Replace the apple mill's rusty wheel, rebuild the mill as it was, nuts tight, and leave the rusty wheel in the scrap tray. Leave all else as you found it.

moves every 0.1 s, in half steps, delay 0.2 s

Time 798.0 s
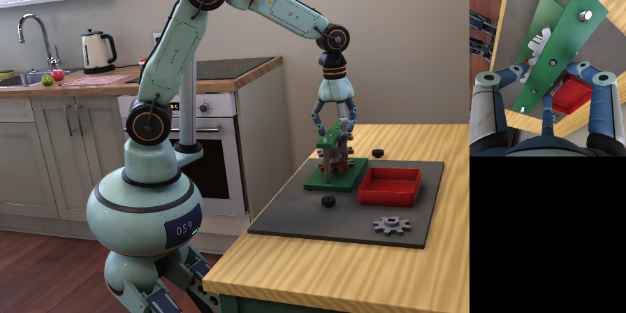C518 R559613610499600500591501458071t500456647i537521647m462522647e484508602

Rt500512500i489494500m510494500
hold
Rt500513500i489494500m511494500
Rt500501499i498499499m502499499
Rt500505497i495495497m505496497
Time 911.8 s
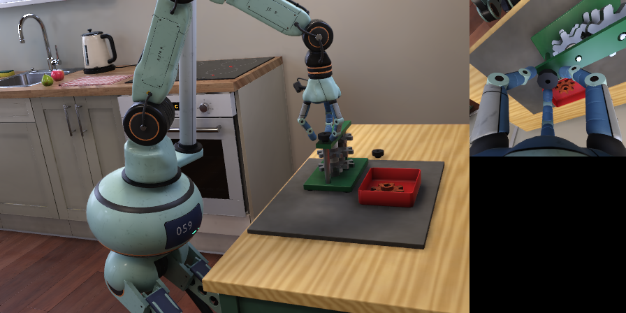C518 R547607590500600500598500519042t500471647i525515646m475514646e471502596

R500500500500380500500
R500500500500380500500
R500500500500382500500
R500500500500380500500
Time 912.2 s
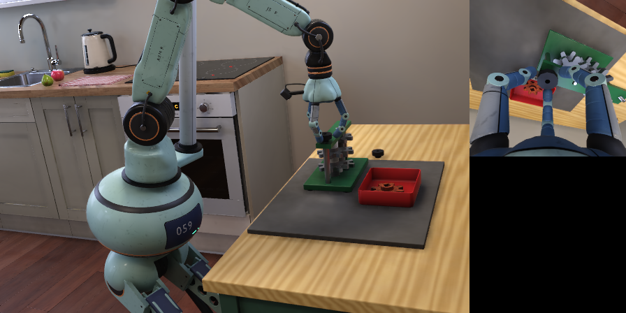C518 R547607590500600500547500588042t500471647i525515646m475514646e471502596

R500500500500380500500
R500500500500378500500
R500500500500380500500
R500500500501380498500
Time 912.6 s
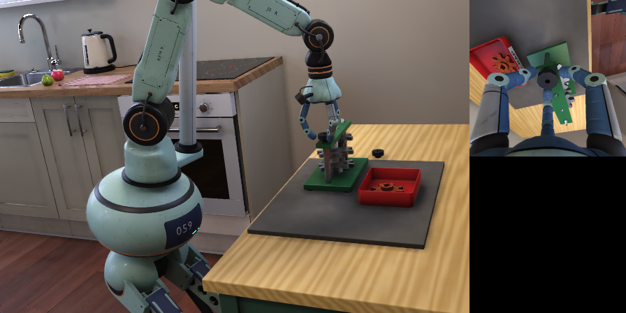C518 R547607590499600500460500592042t500471647i525515646m475514646e471502596

R500500500501388498500
R498500499498430499500
hold
R500500500500496500500
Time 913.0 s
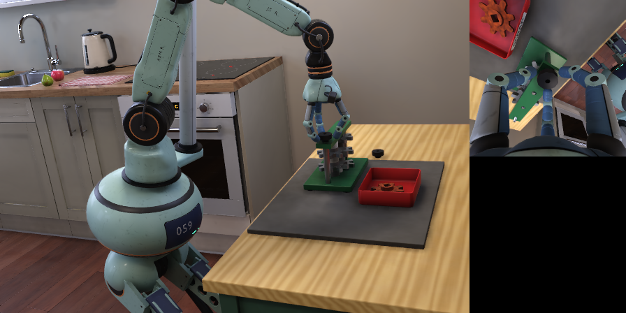C518 R547607590500600500406500533042t500471647i525515646m475514646e471502596

hold
hold
R500500500500500500500t500505500i496498500m504498500
R500500500500498500500
Rt500505500m504498500
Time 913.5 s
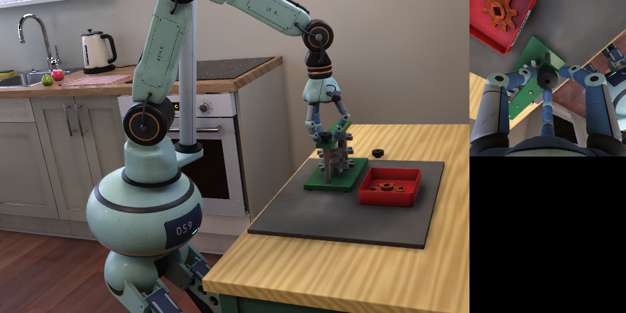C518 R547607590500600500404500528042t500471647i525515646m475514646e471502596

Rt500505500i496498500m504498500
Rt500499500i496498500m504498500
R500500500500508500500t500499500i496498500m500500499
R500500500500550500500t500505498i497498498m504498498
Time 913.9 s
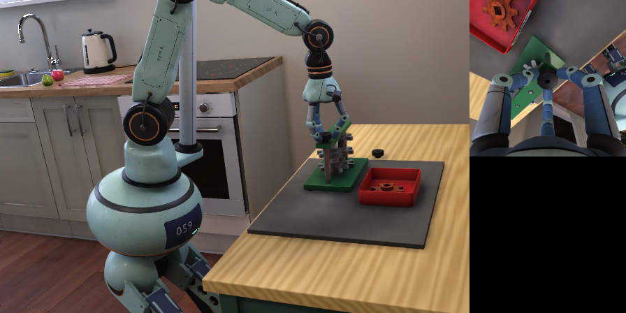C518 R547607590500600500404500527033t500476647i521512647m479512647e471502596

R500500500500594500500t500509497i493496496m508495496
R500500500500616500500
R499500502500620500500i492496497m508493497
R500500500500620500500i492497497
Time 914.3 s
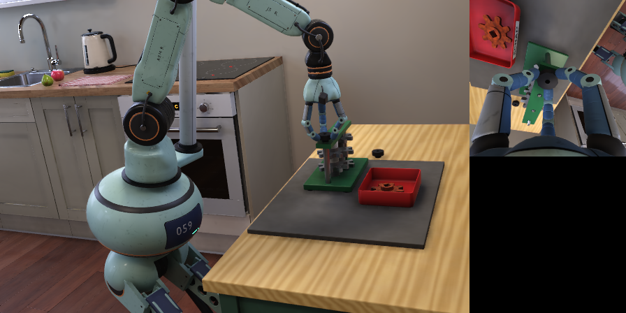C518 R547607590500600500427500568031t500476647i520511646m480513646e471502596

R500500500500620500500
R500500500500620500500
R500500500502618501500
R500500500502622501500
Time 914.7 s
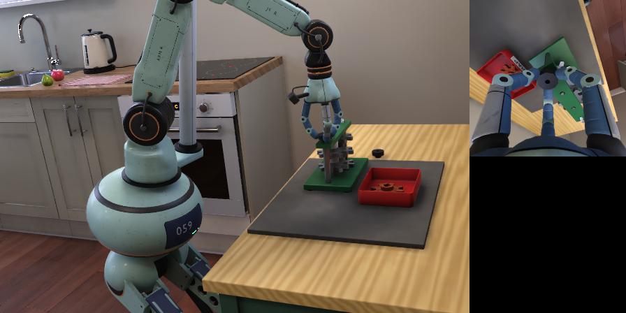C518 R547607590500600500507500600031t500476647i520511646m480513646e471502596

R500500500500620500500
R500500500500620500500
R500500500500620500500
R500500500502620501500
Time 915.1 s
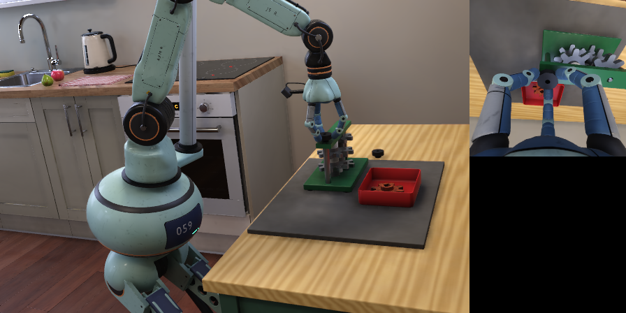C518 R547607590500600500583500556031t500477647i520511646m480513647e471502596

R500500500502620501500
R500500500500622500500
R500500500500622500500
R500500500500620500500
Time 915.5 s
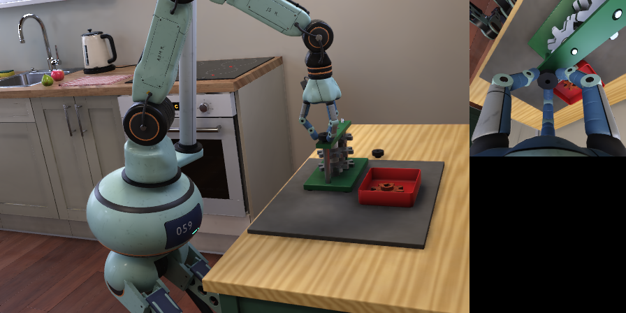C518 R547607590500600500596500471031t500476647i520511646m480513647e471502596

R498500499500620500500
R498500499500620500500i492498497
R500500500500620500500
R500500500500618500500
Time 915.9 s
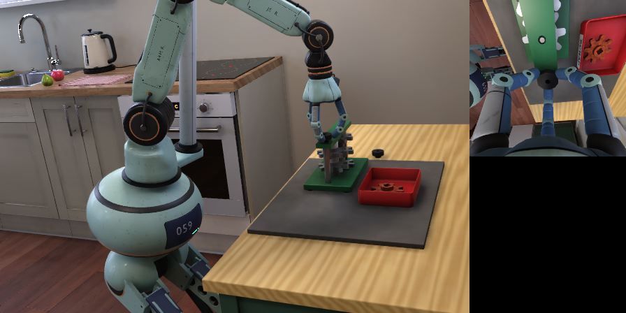C518 R547607590500600500536500407031t500476647i520511646m481513646e471502596

R498500499500620500500
R498500499500620500500
R499500502500620500500
R499500502500618500500
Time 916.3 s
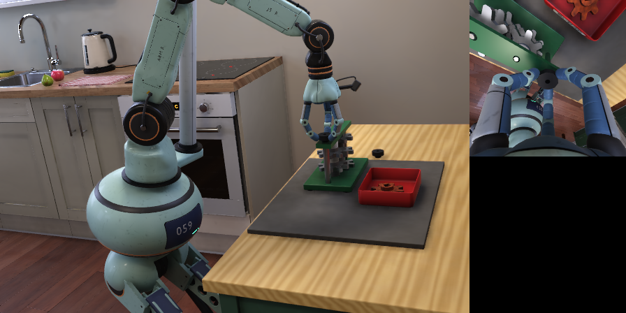C518 R547608590500600500449500414031t500476647i520512646m481512647e472502596

R500500500500612500500
R500500500500572500500
hold
Rt500506498i493499498m506493497
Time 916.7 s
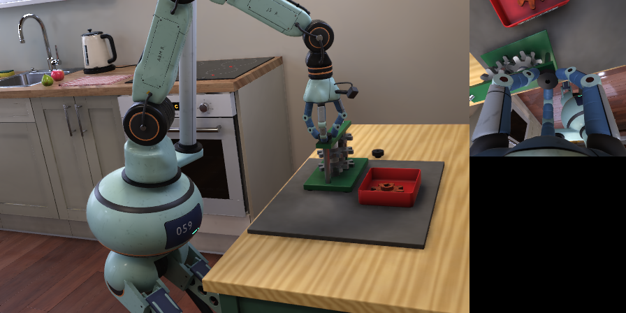C518 R547608590500600500402500478031t500476647i520512646m481513647e472502596

Rt500505498i495500498m505494497
Rt500504499i496500499m504496498
R499500502500502500500t500501500i499500500m502499500
Rt500499500i501500500m499501500
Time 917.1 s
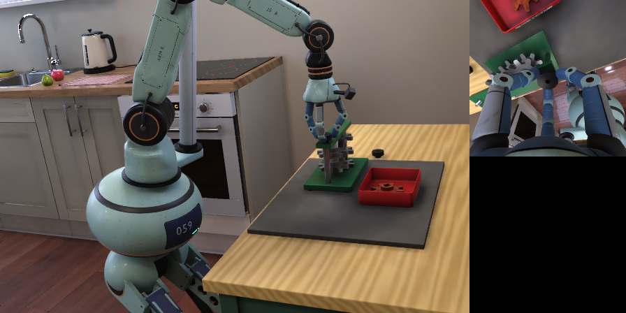C518 R547608590500600500402500483031t500476647i520512646m480512647e472502596

R500500500500502500500t500497500i503501500m497502500
R500500500500494500500t500495500i504502500m495502500
R500500500500450500500m496502500
R500500500500406500500m497501500
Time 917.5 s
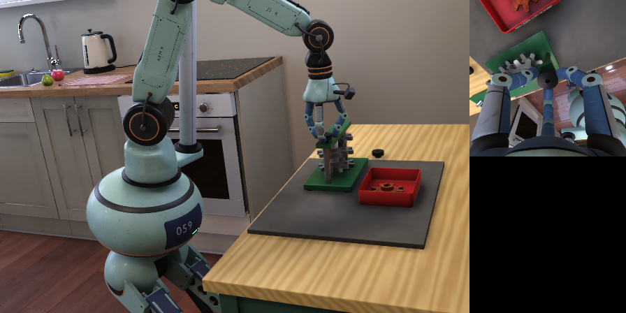C518 R547608590500600500401500483036t500474647i522513646m479514647e472502596

R500500500500386500500
R500500500500380500500
R500500500501380498500i501500500
R500500500501380498500
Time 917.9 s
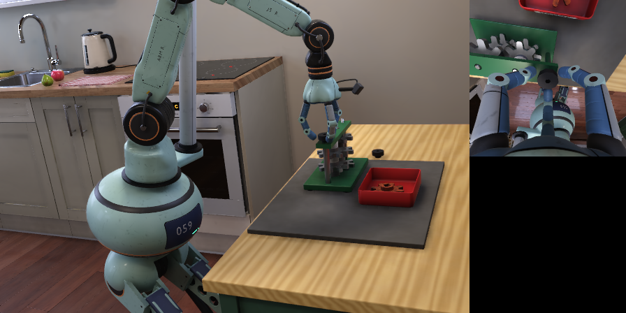C518 R547608590499600500435500424043t500470647i525514647m475515647e472502596

R500500500500382500500
R500500500500382500500
R500500500500380500500
R500500500500380500500
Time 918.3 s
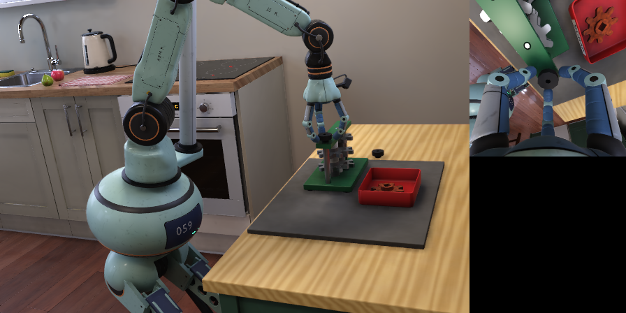C518 R547608590500600500518500402043t500470647i525514647m475515647e471502596

R500500500500382500500
R500500500500380500500
R500500500500380500500
R500500500500380500500
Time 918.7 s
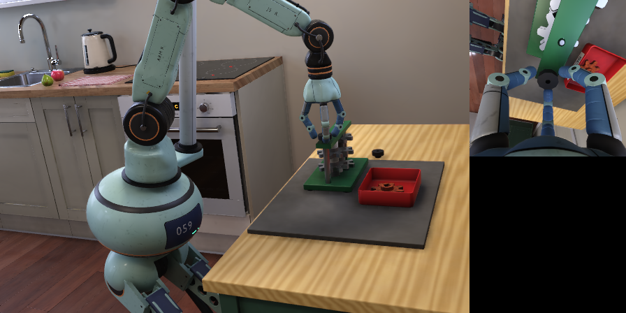C518 R547608590500600500588500453043t500470647i525514647m475515647e471502596

R500500500500380500500
R500500500500382500500
R500500500500380500500
R500500500500380500500
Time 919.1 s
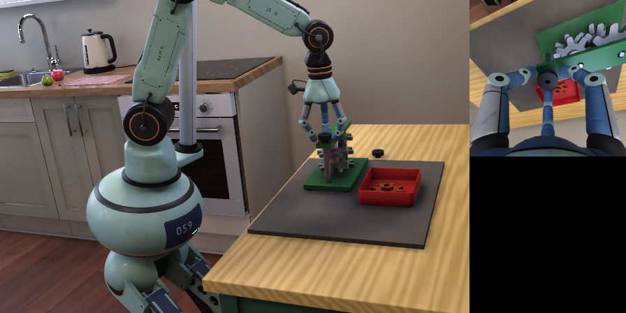C518 R547608590500600500592500540043t500470647i526514647m475515647e471502596

R500500500500382500500
R500500500500382500500
R500500500500380500500
R500500500500378500500
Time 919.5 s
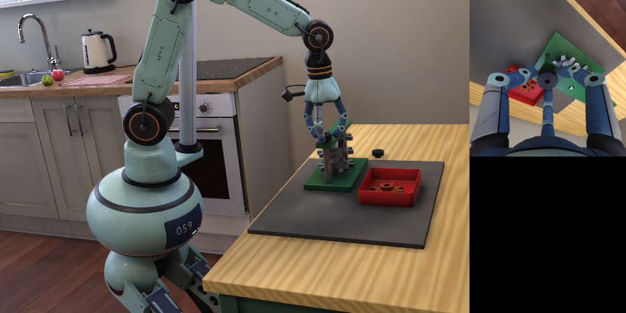C518 R547608590500600500527500596043t500470647i526514647m475515647e471502596

R500500500500380500500
R500500500500382500500
R500500500500380500500
R500500500501388498500
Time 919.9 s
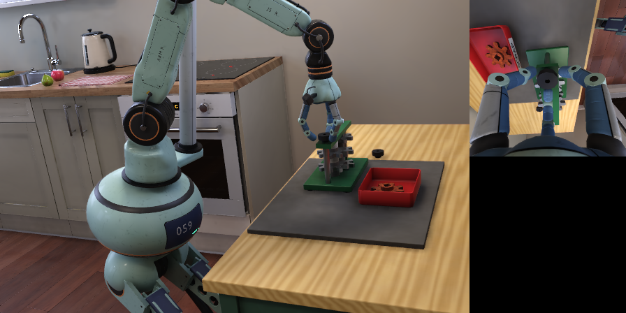C518 R547608590500600500441500581043t500470647i526514647m475515647e472502596

R500500500501430498500
R500500500500476500500
R500500500
hold
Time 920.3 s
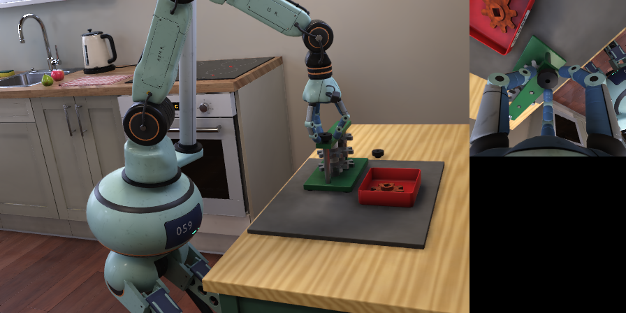C518 R547608590500600500404500529043t500470647i526514647m475515647e471502596

Rt500506500i495498500m504497500
R500500500500498500500
Rt500506500i495498500m504497500
R500500500500498500500t500506500i496497500m505497500
Rt500501499i500499500m505497500
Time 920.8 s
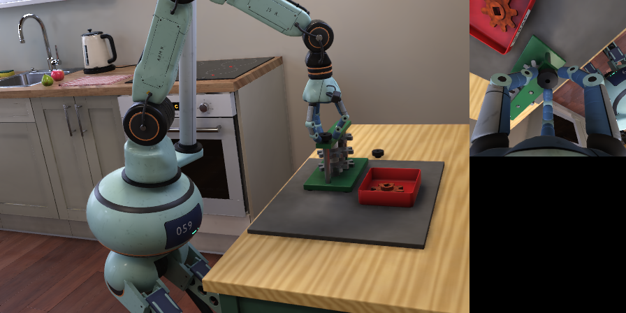C518 R547608590500600500404500528036t500475647i522513647m477513647e471502596

Rt500503499i499499500m501499500
R500500500500508500500t500506497i494496497m505497497
R500500500500550500500t500508498i492495497m506497497
R498500499500594500500
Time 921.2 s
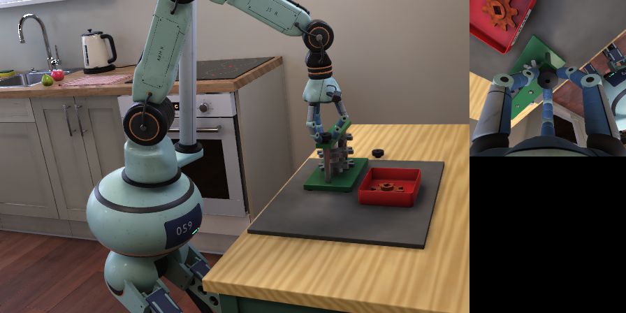C518 R547607590500600500404500527033t500476647i522513647m480512647e471502596

R498500499500616500500t500507497m505496497
R498500499500618500500t500508497i492496497m506495497
R500500500500620500500i492495496m508495496
R500500500500620500500t500509497i492494496
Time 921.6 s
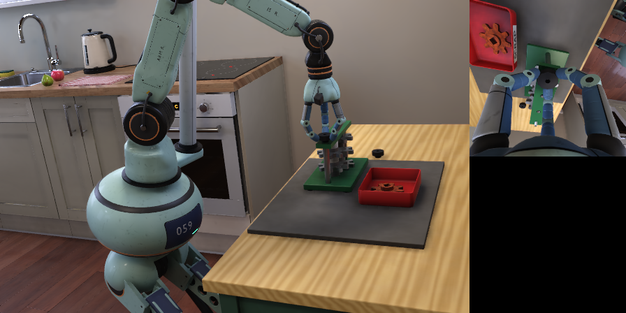C518 R547608590500600500435500576031t500477647i520512647m480512647e471502596

R500500500500620500500
R499500502502618501500
R499500502502618501500
R500500500500620500500
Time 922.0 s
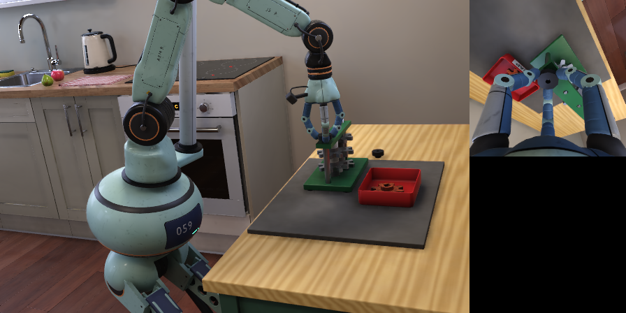C518 R547608590500600500519500598030t500477647i520512647m480512646e471502596

R500498500500620500500
R499498502500620500500
R500500500502620501500
R500500500502618501500
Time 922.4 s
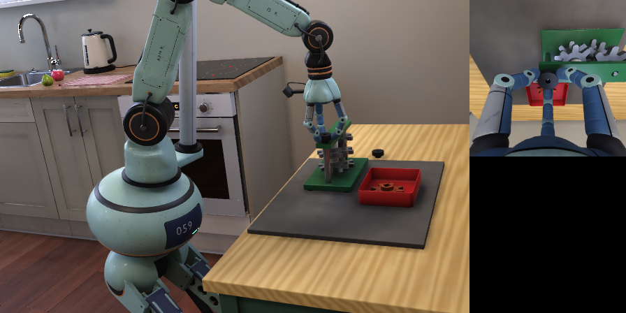C518 R547608590500600500589500546030t500477647i520512647m480512646e471502596

R500500500500620500500
R500500500500622500500
R500498500500622500500
R500500500500618500500
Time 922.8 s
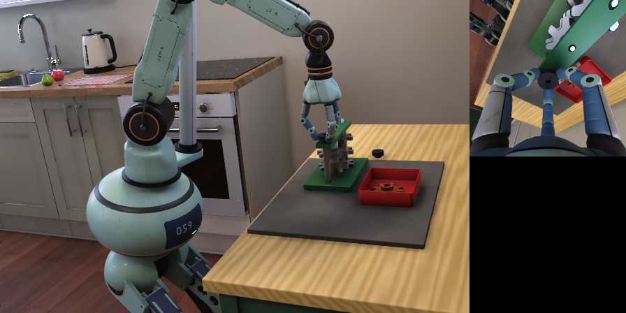C518 R547608590500600500592500460030t500477647i520512647m481512646e472502596

R500500500500618500500
R500498500500620500500
R500500500500620500500
R500500500500618500500
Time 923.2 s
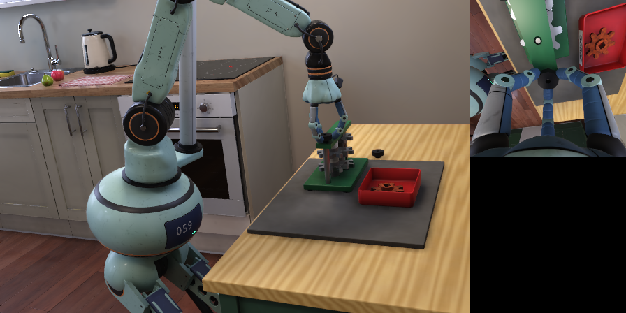C518 R547608590500600500526500403030t500477647i521512647m481512646e471502596

R500498500500620500500
R500500500499622502500i491494496m507494497
R500500500499620502500
R500498500500610500500
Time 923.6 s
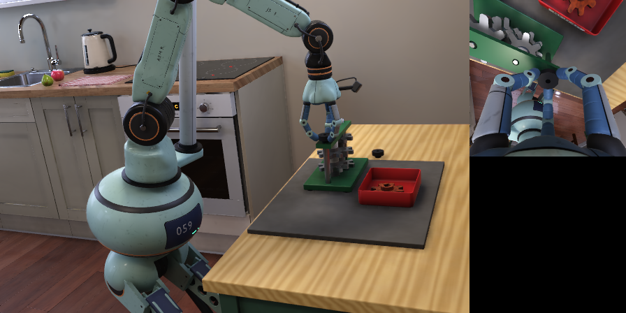C518 R547608590500600500441500420030t500477647i521512647m481512646e471502596

R498500499500570500500
hold
R500498500500504500500
hold
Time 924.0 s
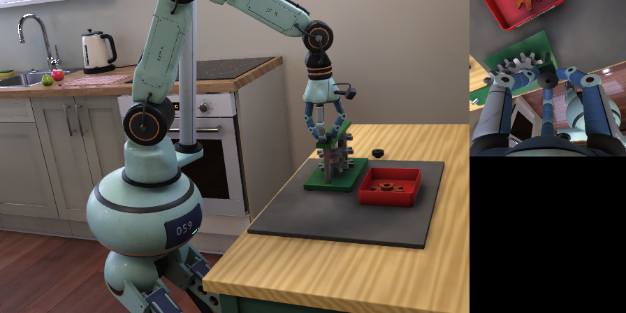C518 R547608590500600500402500481030t500477647i520512646m480511646e471502596

hold
Rt500507498i493496498m505496498
R498500499500502500500t500502499i498499499m502499499
Rt500499500i501500500m499501500
R500500500500494500500t500497500i503501500m497502500
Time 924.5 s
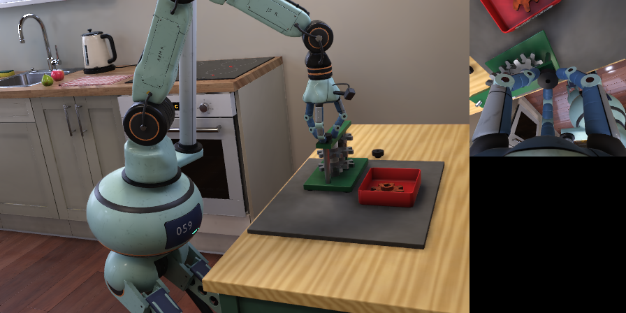C518 R547608590500600500401500483031t500477647i521512647m480512646e471502596

R500500500500452500500t500495500i504503500m496502500
R500500500500406500500t500493499i506503500m495503500
R500500500500384500500t500496499i503501500m497502500
R500500500500382500500t500499499i501500500
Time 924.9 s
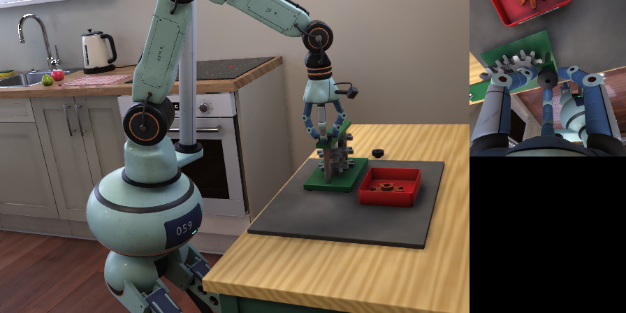C518 R547608590500600500408500460039t500472648i524514647m477513647e471502596

R500500500500382500500
R500500500500382500500
R500500500500382500500
R500500500500384500500
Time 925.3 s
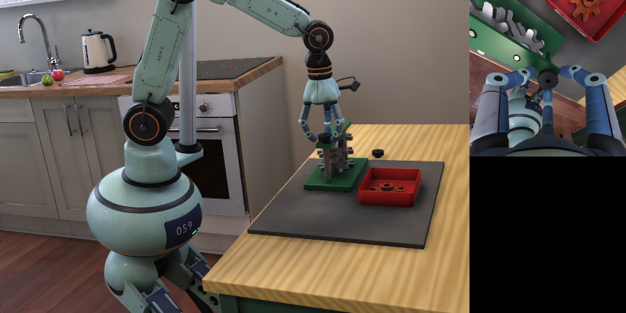C518 R547608590500600500473500404044t500470646i526515647m475515647e472502596

R500500500501382498500
R500500500501382498500
R500500500500382500500
R500500500500380500500
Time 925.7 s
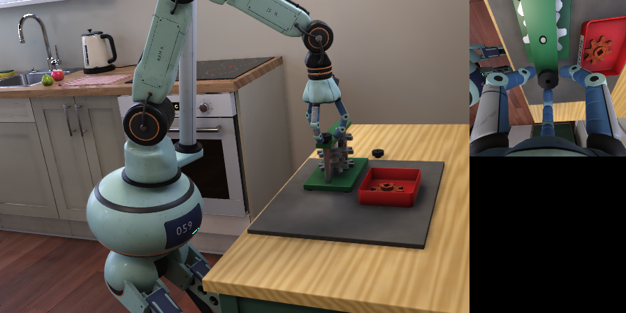C518 R547608590500600500557500418044t500470646i526515647m475515647e471502596

R500500500500380500500
R500500500500382500500
R500500500500384500500
R500500500500382500500
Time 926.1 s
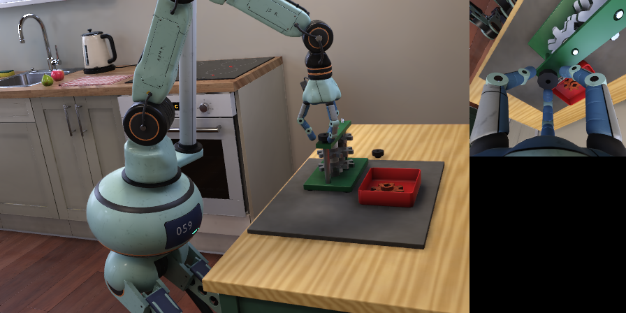C518 R547608590500600500600500493044t500470646i526515647m475515647e471502596

R500500500498382499500
R500500500498382499500
R500500500500380500500
R500500500500382500500
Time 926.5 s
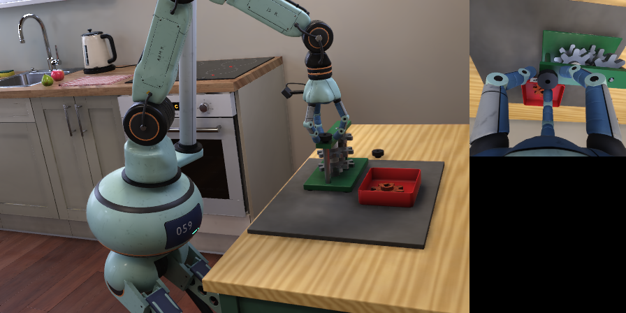C518 R547608590500600500568500573044t500470646i526515647m475515647e471502596

R500500500500382500500
R500500500500382500500
R500500500500380500500
R500500500500382500500
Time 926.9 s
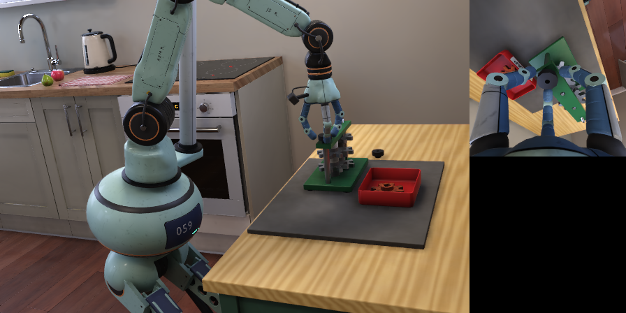C518 R547608590500600500487500599044t500470646i526515647m475515647e471502596

R500500500500380500500
R500500500500390500500
R500500500500430500500
R500500500500476500500
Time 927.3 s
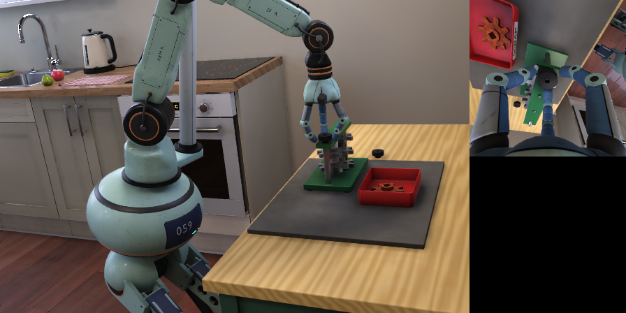C518 R547608590500600500415500552044t500470646i526515647m475515647e472502596

hold
hold
R500500500500498500500t500505500i495497500m504497500
hold
Rt500504500i495497500m504497500
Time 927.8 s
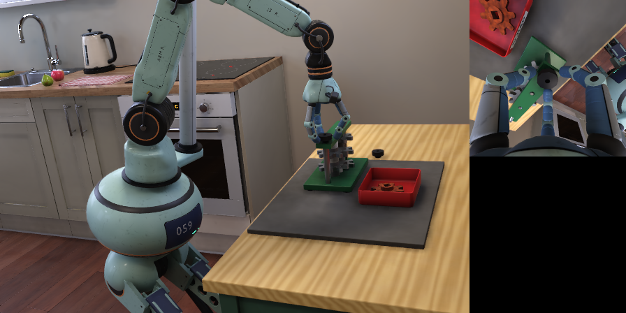C518 R547608590500600500406500534044t500470646i526515647m475515647e472502596

Rt500505500i495497500m504497500
Ri498499500m504498500
R500500500501508498500t500501500i498499499m502499499
R500500500500546500500t500503498i493496497m506497497
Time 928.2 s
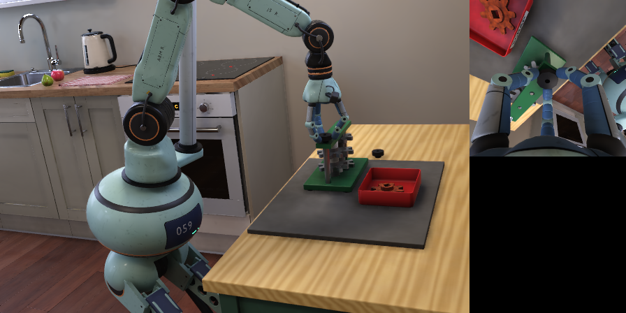C518 R547608590500600500406500533033t500476647i521512647m479512647e472502596

R500500500500586500500t500506497i489494495m509495496
R500500500500606500500i491496497m507495497
R500500500500612500500i490495496m507495497
R500500500500612500500
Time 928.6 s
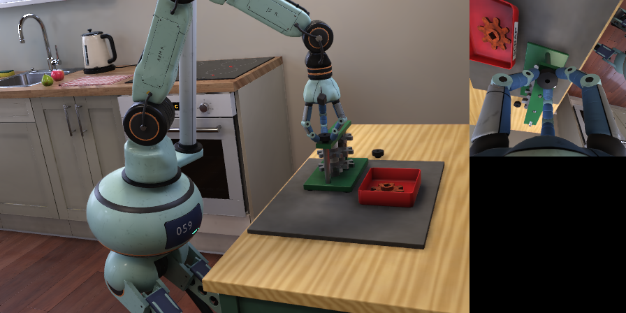C518 R547608590500600500428500569031t500476646i521511647m480512646e471502596

R500500500500612500500
R500500500500612500500
R500500500500610500500
R500500500502610501500
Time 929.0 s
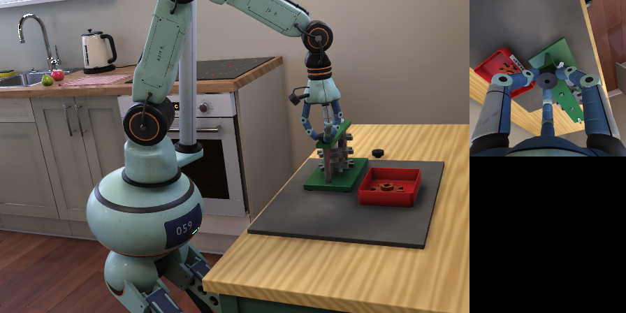C518 R547608590500600500504500600031t500476646i520511647m480511646e471502596

R498500499502612501500
R498500499500610500500
R500500500500610500500
R500500500500612500500
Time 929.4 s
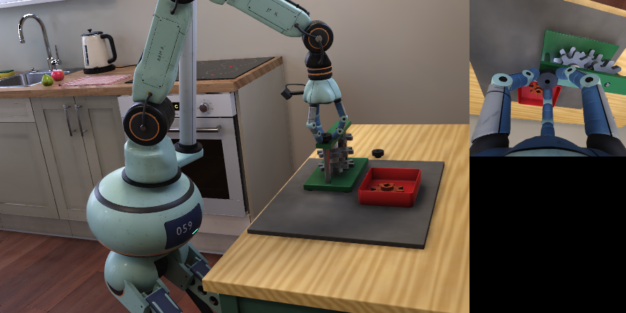C518 R547608590500600500576500565031t500477646i520511647m480512646e471502596

R498500499502612501500
R498500499502610501500
R500500500500612500500
R499500502500612500500i489498496m506492497
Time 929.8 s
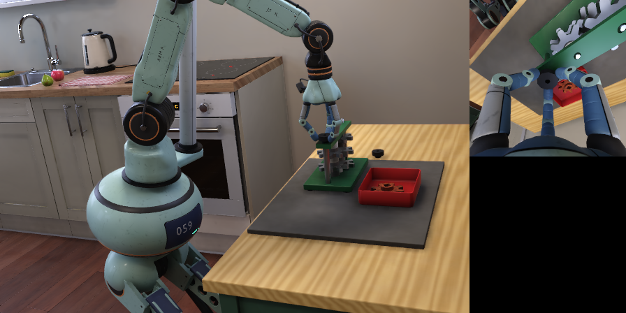C518 R547608590500600500599500488031t500477646i521511647m481513646e471502596

R500500500500610500500
R498500499502612501500i490501497m503487497
R497500501500614500500
R497500501500614500500i490503497
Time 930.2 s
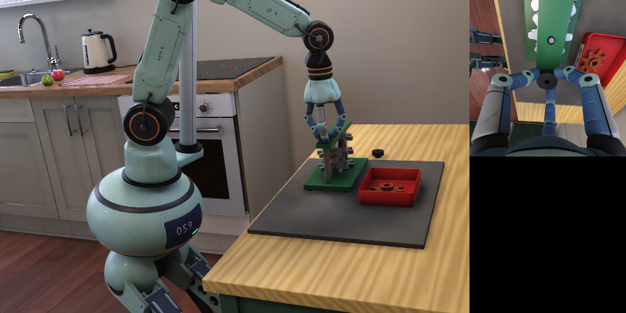C518 R548608590500600500558500419030t500476646i520508646m484517646e472502596

R497500501500612500500
R497500501502612501500
R499500502502604501500
R498500499500566500500i487503497m507490496
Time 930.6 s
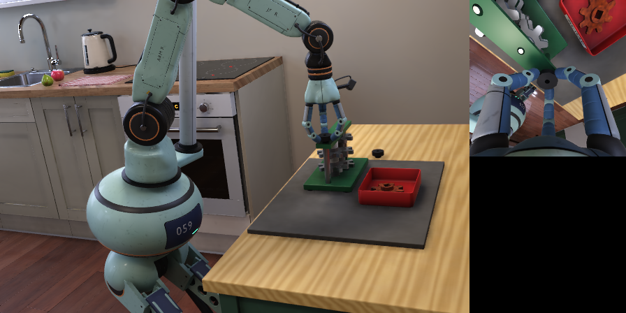C518 R547608590500600500478500402031t500477646i521509646m480513647e471502596

R500500500500524500500m506490496
hold
hold
R499500502500502500500t500511496i484495493m511485492
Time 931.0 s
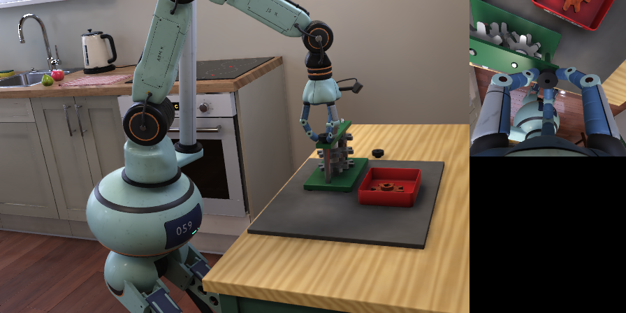C518 R547608590500600500442500418031t500476646i519512647m481513647e471502596

R499500502500508500500t500518492i475490487m520481486
R499500502500534500500t500520490i473489484m523479483
R501500503500558500500t500520490
R501500503500564500500i471491484m520477484
R502500501500558500500i470493484
